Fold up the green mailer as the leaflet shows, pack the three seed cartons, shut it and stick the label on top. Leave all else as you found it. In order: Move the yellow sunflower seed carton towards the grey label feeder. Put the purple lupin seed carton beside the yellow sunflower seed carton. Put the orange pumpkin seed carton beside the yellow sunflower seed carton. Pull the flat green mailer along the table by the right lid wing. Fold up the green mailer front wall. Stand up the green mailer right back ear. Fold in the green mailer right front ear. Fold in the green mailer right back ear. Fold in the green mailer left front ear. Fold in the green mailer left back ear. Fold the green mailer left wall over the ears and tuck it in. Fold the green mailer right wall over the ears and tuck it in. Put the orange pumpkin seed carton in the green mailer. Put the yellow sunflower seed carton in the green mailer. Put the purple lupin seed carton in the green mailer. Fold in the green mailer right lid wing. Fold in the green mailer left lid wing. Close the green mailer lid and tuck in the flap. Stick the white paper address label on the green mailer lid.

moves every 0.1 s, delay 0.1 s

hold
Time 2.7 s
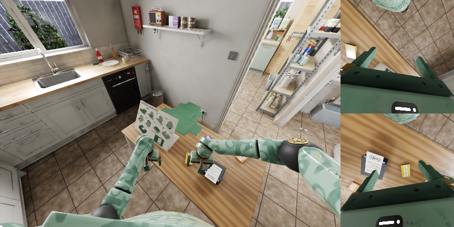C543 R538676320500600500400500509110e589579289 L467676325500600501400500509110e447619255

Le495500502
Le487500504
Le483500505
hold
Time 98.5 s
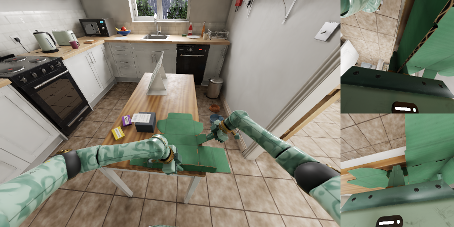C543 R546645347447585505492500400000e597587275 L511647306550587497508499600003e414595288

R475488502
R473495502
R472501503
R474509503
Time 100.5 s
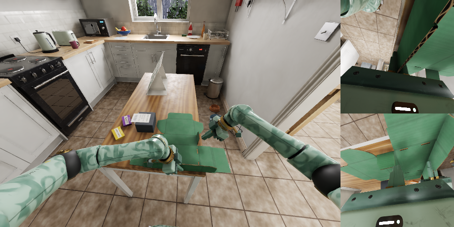C543 R541630336448585505491500400000e604583272 L511647306550586496508500600003e414595288

R517499451
R515500451
R514502450
R508508451
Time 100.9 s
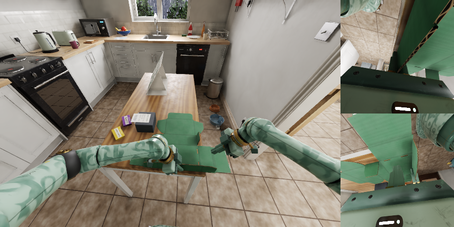C543 R549630314449586505491500400000e620580253 L511647306550586496508500600003e414595288

R500514453499499500500
R493521462500499499500
R488525473
R485525486
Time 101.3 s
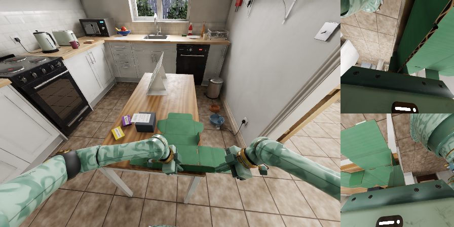C543 R548637299450586505491501400000e624580244 L511647306550586497508499600003e414595288

R487521498499500500500
R495513510
R502505517
R503500523
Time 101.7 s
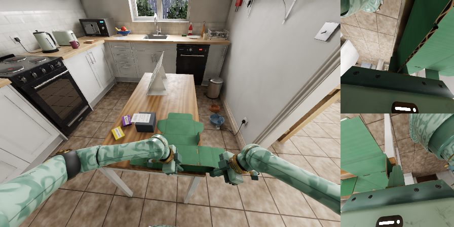C543 R544644299450586504491500400000e621585244 L512647306550586496508500600003e414595288

R501499526
R495499526
R489499524
R483500521
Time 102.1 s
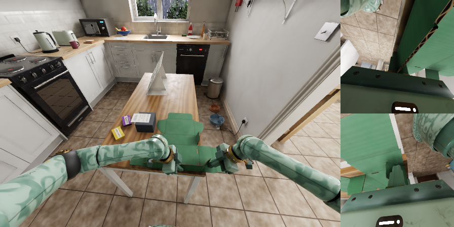C543 R543644310450586504492499400000e617587251 L511647306550586496508500600003e414595288

R479500517
R476500511
R474499505
R473500498
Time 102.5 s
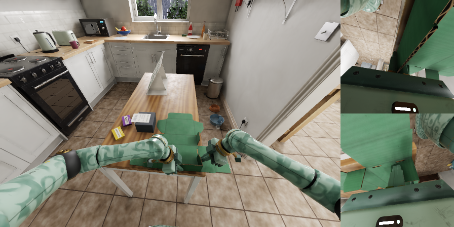C543 R532644316450587504491499400000e608591260 L511647306550586496508500600003e414595288

R474499494
R478499489
R483500487
R491500491
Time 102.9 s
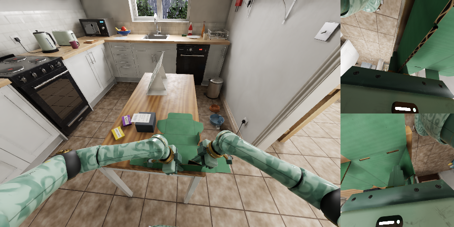C543 R524644312450587504491500400000e605593261 L512647306550586497508500600003e414595288

R498498497500500499540
R507488502500500496540
R516476505499500493540
R522465508498500490540
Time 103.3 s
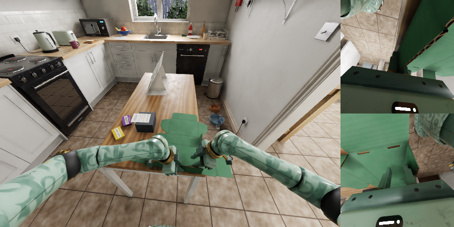C543 R524641312454588505491501400041e605592262 L512647305551586496510499600004e414595288

R525462516498500487540 L499502502499498501500
R520470530498499486518
R515483546498500486500
R510494553498500486500
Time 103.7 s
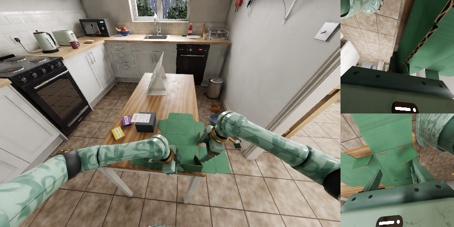C543 R533629322470595503491500400088e606581272 L512647306550587496509499600003e414595289

R508499554499500485500
R506507550499500485500
R505515542500500486500
R503528525500500489500
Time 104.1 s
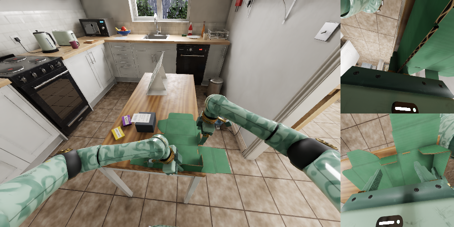C543 R536630343490600499491499400088e591575287 L512647306550587496508500600003e415595289

R501537510500500492500
R501535501
R501527500
R501515500
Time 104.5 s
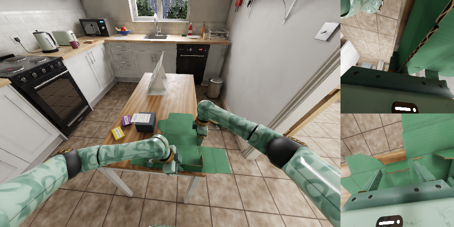C543 R537644347500600499491499400088e579579289 L512647306550587496508500600003e415595289

hold
hold
hold
R500499495 L500505500
R501497490 L500508500
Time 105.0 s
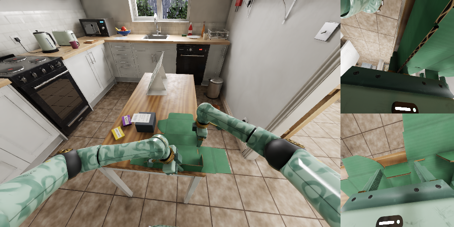C543 R537646347500600500491500400088e579580289 L512647306550587496508500600003e415595289

R501494488500499500500 L500509500
R500491490
R499490489
R499489488
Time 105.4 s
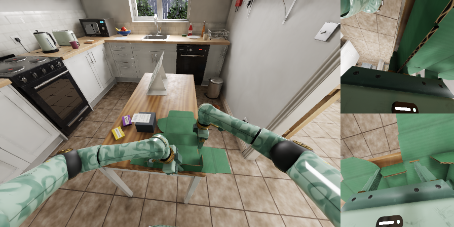C543 R537643344500600501492501400089e583580288 L512647306550587496509500600003e415595289

R498489486
R497490485
R497491482498500500500 L499507500
R497492479498500500492 L499504497
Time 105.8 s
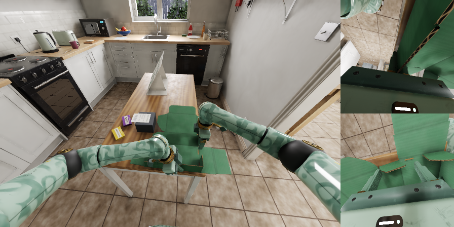C543 R537638340500600502492502400089e587578287 L512648305550587495509500600003e415595289

R496494475 L499503493
R496497471 L498502488
R496499467 L498502485
R495500466497501501493 L498501484
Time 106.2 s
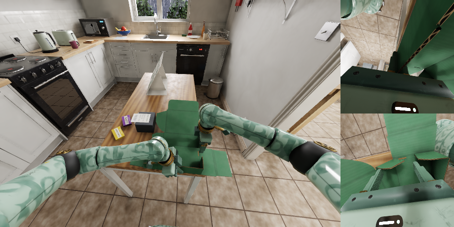C543 R536634331500600503492503400083e593577285 L511648302550587496510500600003e414596287

R495501468 L498501486
R496503471497500500500 L498501488
R497504474 L498501491
R497505477 L498501494
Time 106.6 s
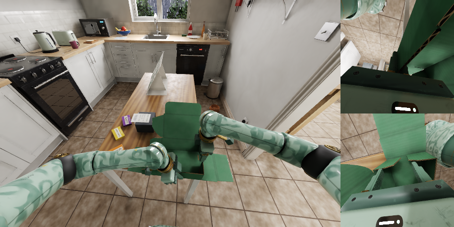C543 R534633319500600502491502400076e597577282 L511648296550586496508500600003e412597285

R498506481 L499501497
R498506486498500500494
R498507490
R499507494498500501487
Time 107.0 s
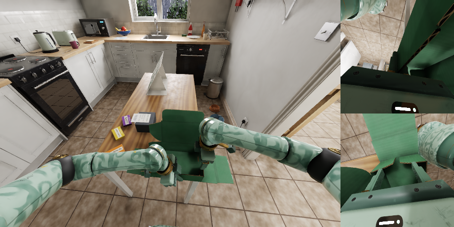C543 R533634311501600501491501400070e599578280 L510648295550586496508500600003e411597285

R500507497
R500507500499500500500
hold
hold
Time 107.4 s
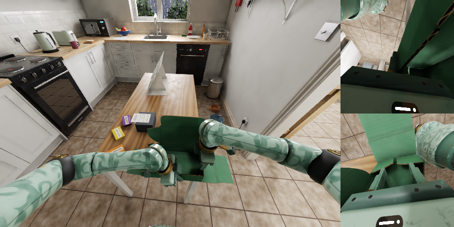C543 R533635310500600500491500400062e599578280 L510648295550586496508500600003e412597285

hold
R500505500500500500506 L500501500500501500519
hold
hold
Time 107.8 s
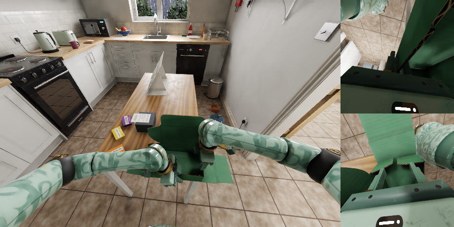C543 R533635310501600500491500400067e599578281 L510648295550586495509500600022e412597285

L498497501
L489481501
L479463503
L474454504
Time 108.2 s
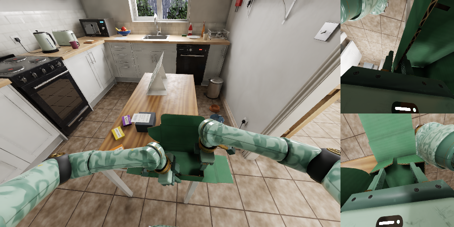C543 R533635310501600500491500400067e599578281 L506640295550586496509500600022e407593287

L474457503500500500478
L475472500
L473490497
L465501496
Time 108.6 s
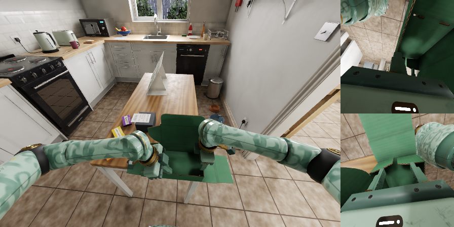C543 R533635310501600500491500400067e599578281 L496629295550586496509500600000e398586288

L456506495
L452510493
L454515493
L463522496
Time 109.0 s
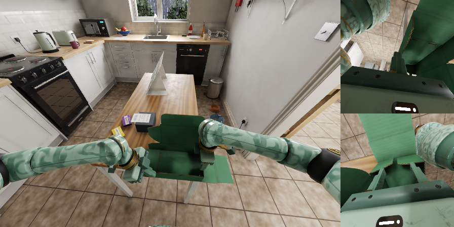C543 R533635310501600500491500400067e599578281 L476633293550586496509500600000e379578274

L474527498
L489527500
L500523503
L503514511
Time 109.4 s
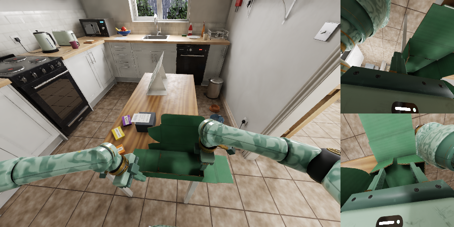C543 R533635310501600500491500400067e599578281 L469642292550586496509500600000e376578268

L500505518500499501500
L500500524
L504499526
L511500526
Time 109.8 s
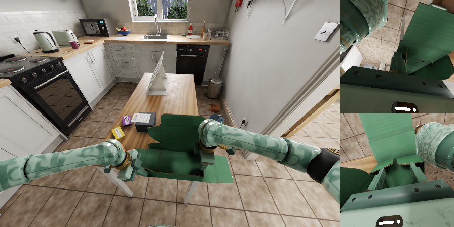C543 R533635310501600500491500400067e599578281 L470645300550587496508500600000e379580271

L516500522500500500500
L520500517
L524500513
L526500507
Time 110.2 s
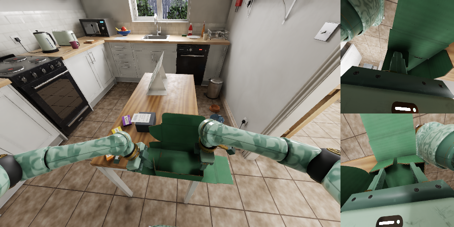C543 R533635310501600500491500400067e599578281 L478645309550587495509500600000e388584279

L527500501
L527499494
L525499489
L520500486
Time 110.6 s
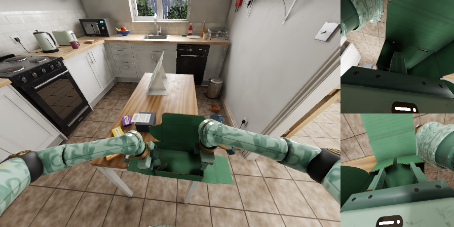C543 R533635310501600500491500400067e599578281 L488645308550587496508500600000e393587283

L514501485
L508500490
hold
hold
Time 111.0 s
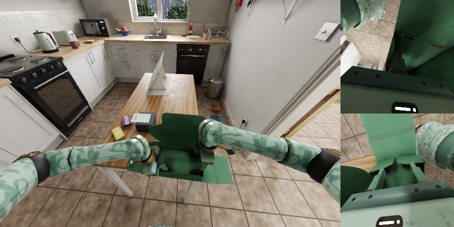C543 R533635310501600500491500400067e599578281 L493645303550587496508500600000e397589283

R501506500
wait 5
L500500501
hold
hold
hold
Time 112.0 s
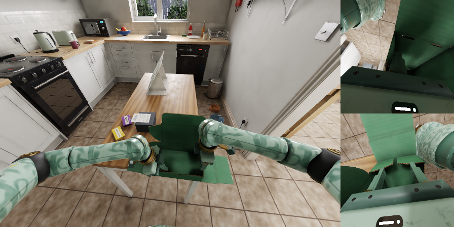C543 R533635310500600500491500400067e599578281 L493645303550587496508500600000e397589283

L493485507500500499500
L484469514
L476463520500501498500
L471469521499501498500
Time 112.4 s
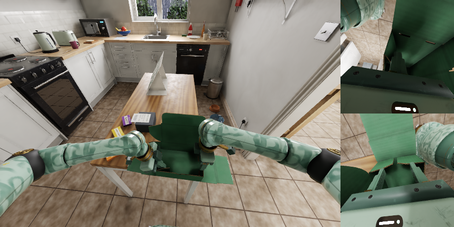C543 R533635310500600500491500400067e599578281 L490638306551586496508500600000e394585284

L463480523499501498500
L457493524499501498500
L457505529500500497500
L463513533500500498500
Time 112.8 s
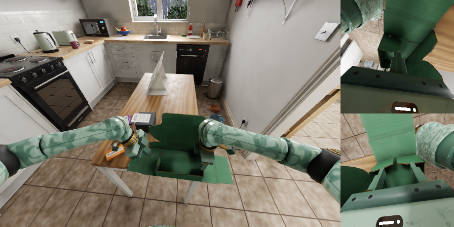C543 R533635310500600500491500400067e599578281 L472630316554584494510500600000e382575279

L469518537500501498500
L475520540500501498500
L487521543500501498500
L500520545500500498500
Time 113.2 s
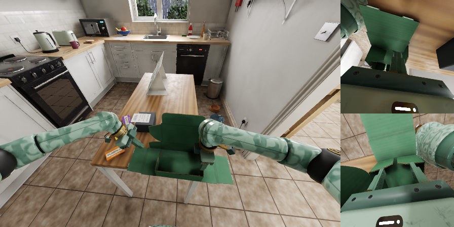C543 R533635310500600500491500400067e599578281 L461636330556582494510500599000e383577280

L515517536500500499500
L527514522500500499500
L537510506501500499500
L540507495501500499500
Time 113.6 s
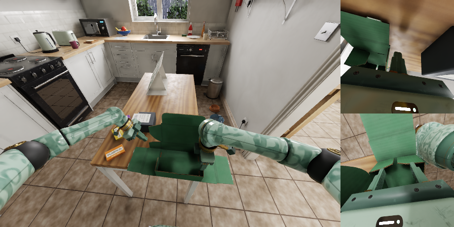C543 R533635310500600500491500400067e599578280 L465643345559581493511501599000e396582288

L523503486502499499500
L503500480504497499500
L493498476508494500500
L496497474511492501500
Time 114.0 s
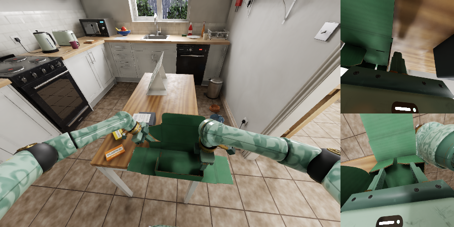C543 R533635310500600500491500400067e599578280 L474645340560580496509497600000e397585287

L502496473513491502500
L508495475514491502500
L514495478513492503500
L520495481511493503500
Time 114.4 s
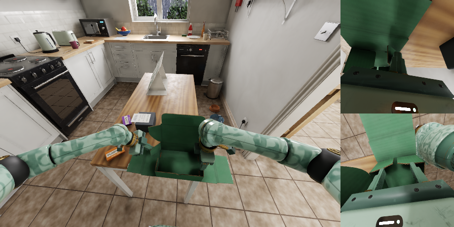C543 R533635310501600500492500400067e599578281 L474643329557580519497480598000e386585277

L525495486509494502500
L528496492508495502500
L530498500507496501500
L529499506506497500500
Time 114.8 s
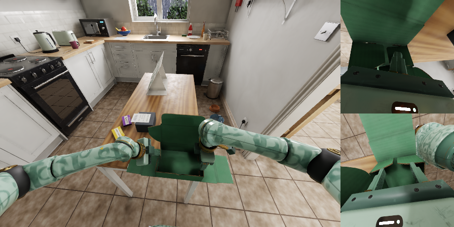C543 R533635310501600500492500400067e599578281 L484641323552578535489466593000e390592274

L527500512504498500500
L522500515
L512500511
L504499504
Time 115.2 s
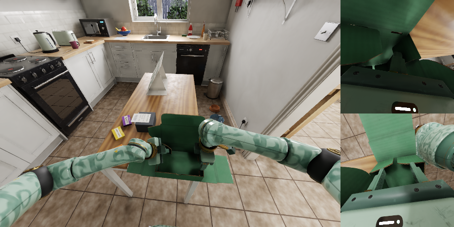C543 R533635310501600500492500400067e599578281 L495641327551576541486460591000e400598277

L497494497497497498500
L494486492493493496500
L491480489489491496500
L488477488487489495500
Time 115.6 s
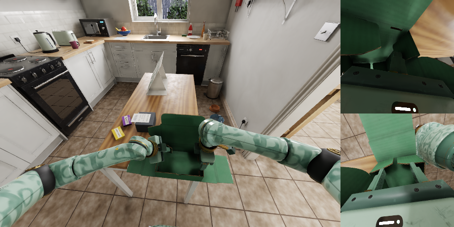C543 R533635310501600500492500400067e599578281 L495638326551576540481465592000e400597277

L484481488487489494500
L479485487486489494500
L476489487486489494500
L474491487486489494500
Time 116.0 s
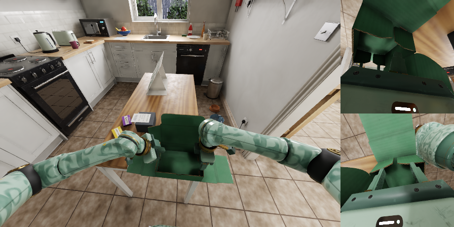C543 R533635310500600500492500400067e599578281 L487629320552579532462487592000e390592274

L473496489486488494500
L472500491486488494500
L472505493487489494500
L471506494487489494500
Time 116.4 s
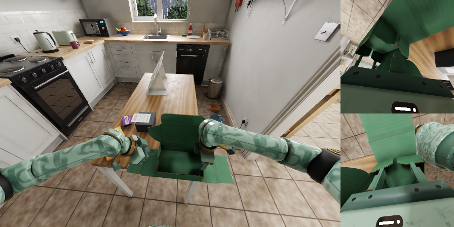C543 R533635310500600500492500400067e599578281 L475628315554580525447509584000e380585268

L470507494486489494500
L470507494486489494500
L471508495487489495500
L471507495487489495500
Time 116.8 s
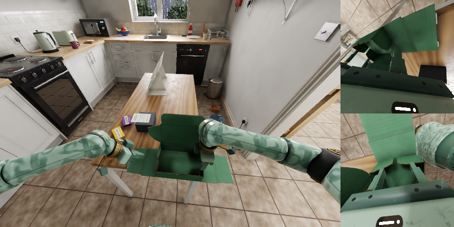C543 R533635310500600500491500400067e599578281 L462631313558580518436530571000e372577260

L471507494486489494500
L471508494486489494500
L474512494487489494500
L476516494487489494500
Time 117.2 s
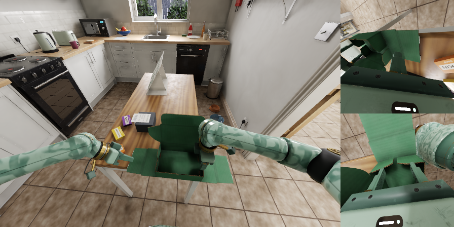C543 R533635310500600500491500400067e599578281 L452634310561578513430546554000e367571256

L479520494486489494500
L479522495486489494500
L480523494486489494500
L481522494487489495500
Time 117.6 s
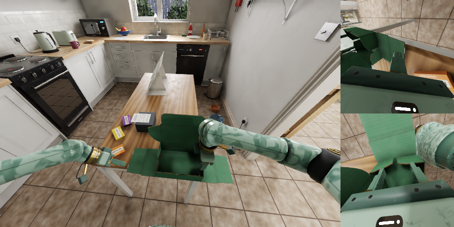C543 R533635310500600500491500400067e599578281 L441643308567574508428563529000e366569252

L484519495489490496500
L486516497491492496500
L492509498494495498500
L497503499
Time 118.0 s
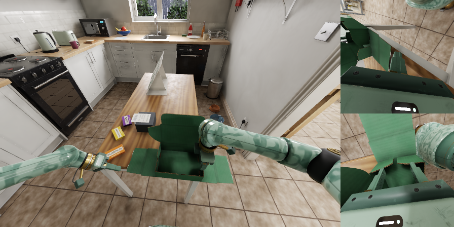C543 R533635310500600500491500400067e599578281 L435650306571570506429570511000e366571251

hold
hold
L503514499500499500500
L508525499500498500500
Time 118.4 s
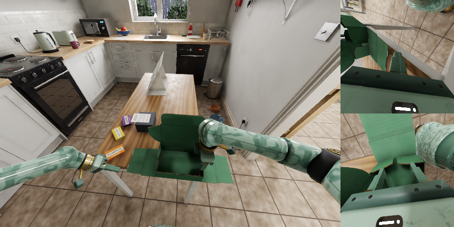C543 R533635310501600500491500400067e599578281 L434651306571570506429570508000e367573250

L516522498
L523511498
L527503498
L527499497
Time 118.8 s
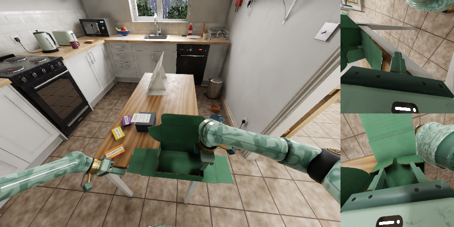C543 R533635310501600500491500400067e599578281 L440659305571570507430571506000e369578251

L518492498
L508485500500500499500
L502479502500500498500
L502476504500500497500
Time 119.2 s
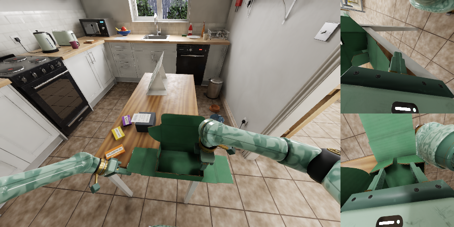C543 R533635310501600500491500400067e599578281 L448655304571570507430571506000e369578253

L505472506499501497500
L509470506498502497500
L512470506498502499500
L514471505498501501500
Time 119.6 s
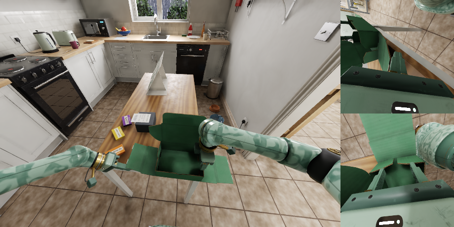C543 R533635310501600500491500400067e599578281 L449645306574567506433574507000e368574254

L516472503498501503500
L519475502499502505540
L523480502499502507500
L526485503499502509500
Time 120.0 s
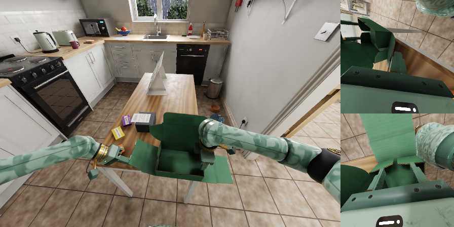C543 R533635310501600500491500400067e599578281 L456633307571570503430571506000e368572258

L528487503499501510500
L529489502499501510500
L529493500500500510500
L530498500501500511500
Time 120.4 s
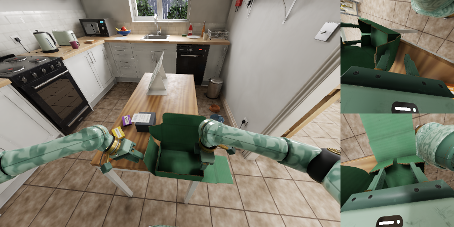C543 R533635310501600500491500400067e599578281 L467627308561579500421561507040e374576268

L530504499501500514500
L528510499501500515500
L523515498501500515500
L518518498501499514500
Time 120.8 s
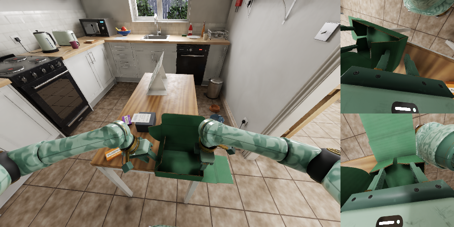C543 R533635310501600500491500400067e599578281 L479629307545590501411544509040e387582281

L513519499501500514500
L509518499501500514500
L506518499501500516500
L504517499502500518500
